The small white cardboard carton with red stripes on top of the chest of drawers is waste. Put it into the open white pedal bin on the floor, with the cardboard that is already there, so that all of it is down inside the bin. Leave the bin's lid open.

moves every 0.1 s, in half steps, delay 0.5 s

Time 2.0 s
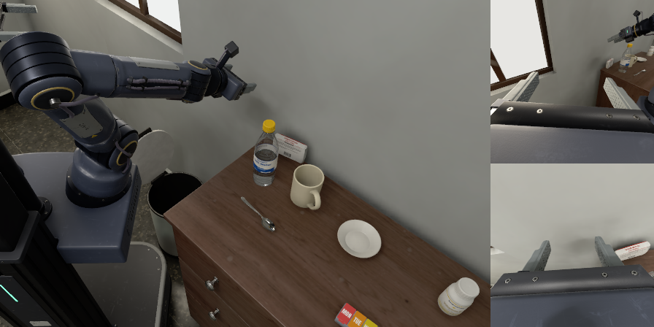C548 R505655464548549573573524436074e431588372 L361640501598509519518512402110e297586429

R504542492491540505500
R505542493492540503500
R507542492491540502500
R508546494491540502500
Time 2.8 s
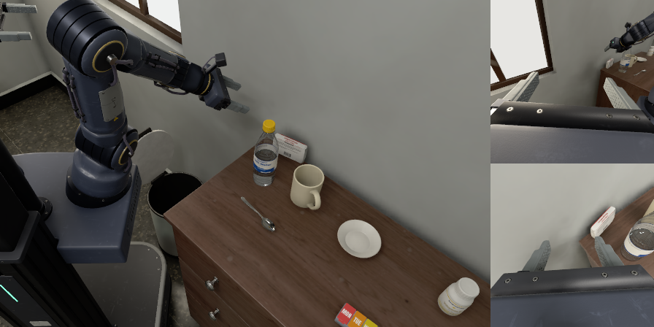C548 R507672462574561530524517405074e444583388 L361640501598509519518512402110e297586429

R519548492490540497500
R524546491490540497500
R525542493490536497500
R528538493490532497500
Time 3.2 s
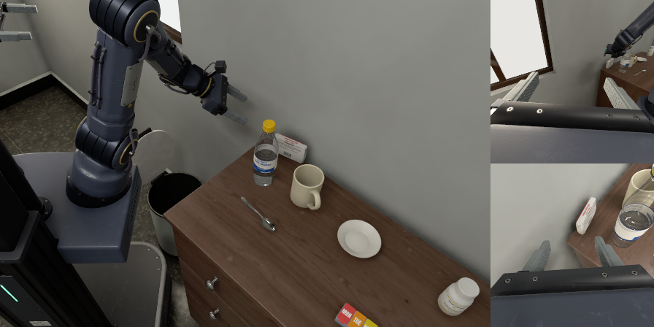C548 R509682461578563504497511401074e455583408 L361640501598509519518512402110e297586429

R523528494490524497500
R518520496493518498500
R510510497496512498500
R506504498
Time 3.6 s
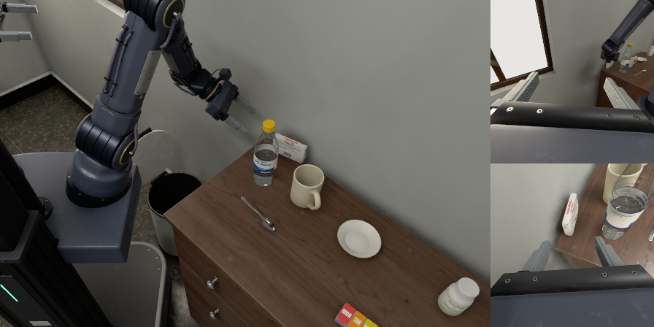C548 R514693460576560475466504406074e464590435 L361640501598509519518512402110e297586429

hold
hold
hold
hold
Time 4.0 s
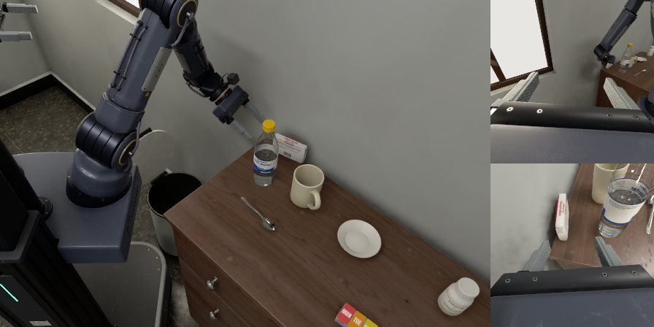C548 R518698459572558461453500412074e468596444 L361640501598509519518512402110e297586429

hold
R498496497
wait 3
R516508495
R534520488
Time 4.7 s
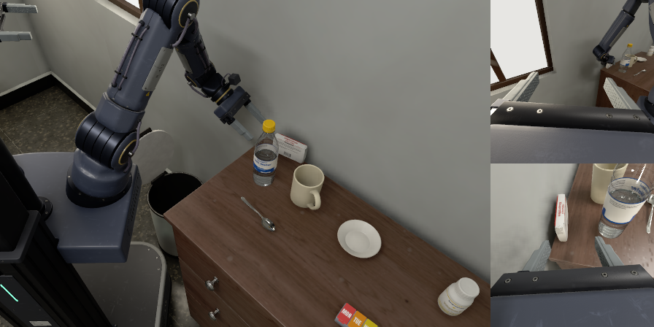C548 R518698459572557461452500412074e468596444 L361640501598509519518512402110e297586429

R549530482
R556534477
R551534475
R543530477
R534526481
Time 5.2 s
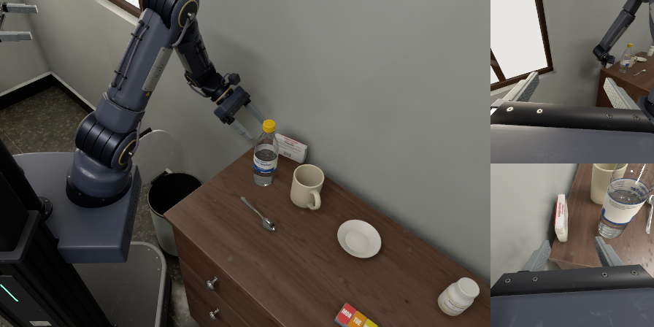C548 R519698459572557461452500412074e468596444 L361640501598509519518512402110e297586429

R526520485
R515510490
R505504493
hold
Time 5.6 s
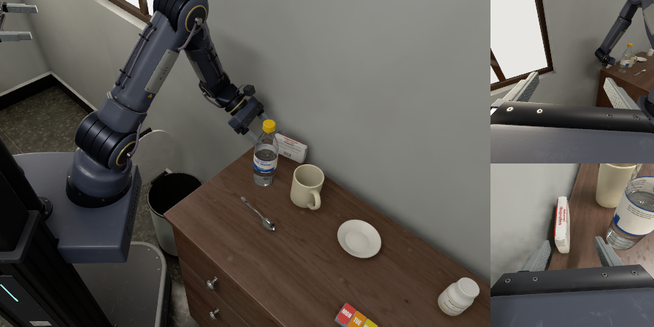C548 R530705455572557461452500412074e472601447 L361640501598509519518512402110e297586429

R499498498500498500460
R499498498500498500460
R499498498500500500460
hold
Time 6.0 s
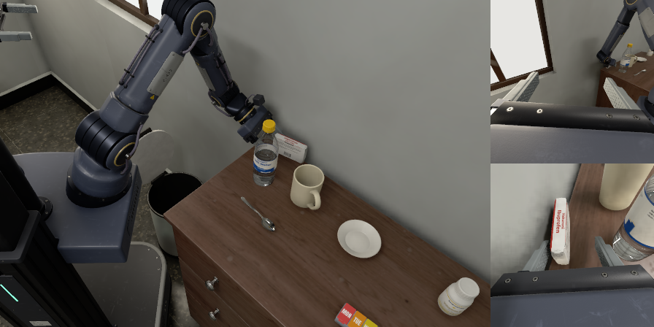C548 R536709452572557461452500412074e476604449 L361640501598509519518512402110e297586429

hold
R499498498502500499460
R499498498502500499473
R499498498500500500500
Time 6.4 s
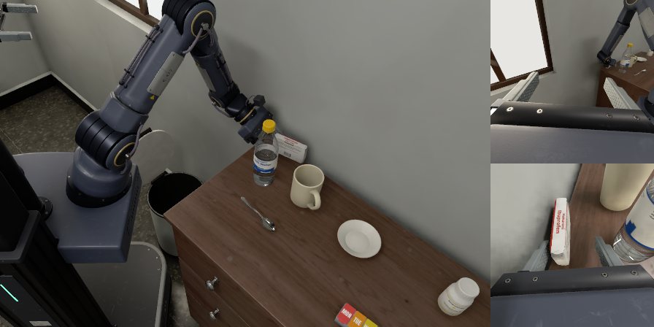C548 R536710452572557461453500412074e476604449 L361640501598509519518512402110e297586429

hold
hold
hold
hold
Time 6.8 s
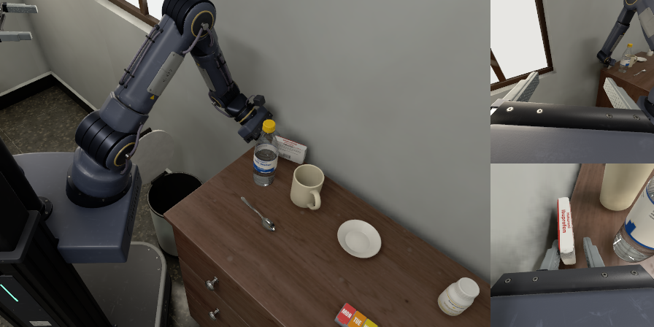C548 R536710452572557461453500412034e476604449 L361640501598509519518512402110e297586429

R483478501500500500495
R464456506500498500500
R437438514501492502500
R419438520502486503500
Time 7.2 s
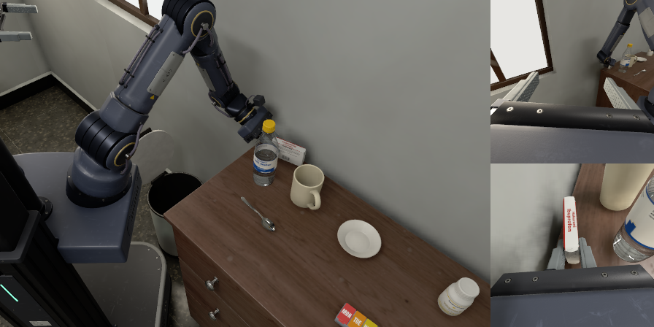C548 R536709452572557461453500412021e476604449 L361640501598509519518512402110e297586429

R405446528502478506500
R399460536503472508500
R395476541503466510500
R396492543503464513500
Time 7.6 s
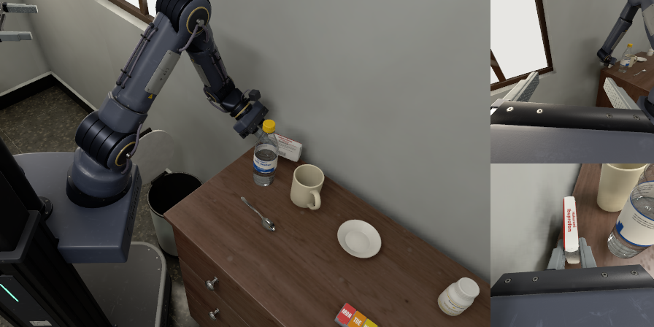C548 R531704453573557462454500411021e473601447 L361640501598509519518512402110e297586429

R401516542503462513500
R402538544502462516500
R409558543501464517500
R415572544501466517500
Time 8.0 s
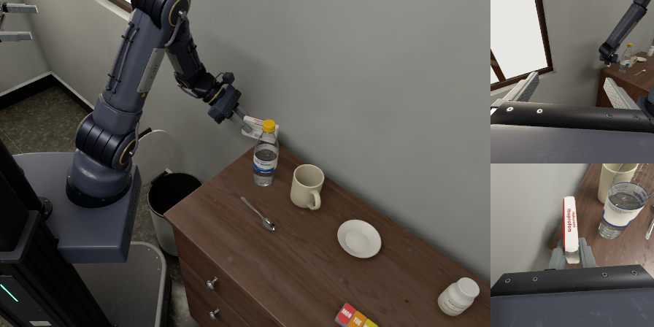C548 R511694460575562477470500405021e464590436 L361640501598509519518512402110e297586429

R420584540499466518500
R426592538499468518500e508554595
R430598534496470518500e511566598
R436600532496474518500
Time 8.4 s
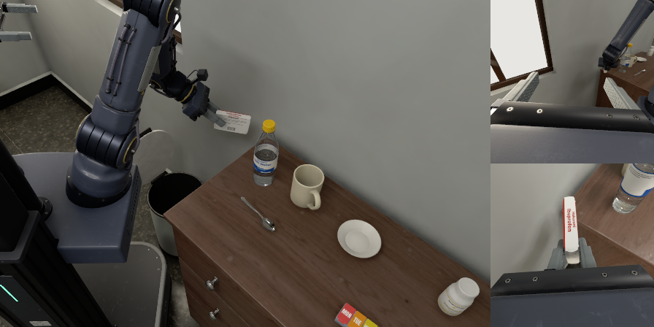C548 R491698469572569497496500400021e461588435 L361640501598509519518512402110e297586429

R441600531495474517500
R444602529495476517500
R445606528495476517500e520600571
R449606525495476517500e545614551
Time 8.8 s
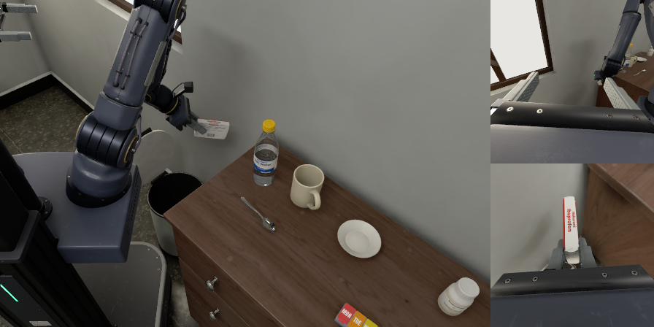C548 R475716477562577512519500402021e461596452 L361640501598509519518512402110e297586429

R452608523494478518500e562628533
R456606522494478518500e565632515
R458608520491480517500e555626508
R461612518491480517500
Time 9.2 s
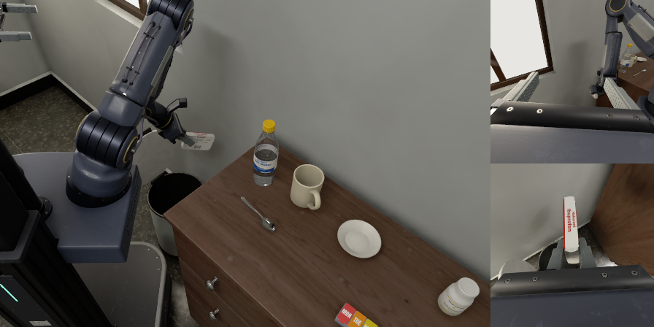C548 R463737484550584519536499407021e462613471 L361640501598509519518512402110e297586429

R464614516491480517500
R467612513490482516500
R470612511488484517500
R473614508486484518500
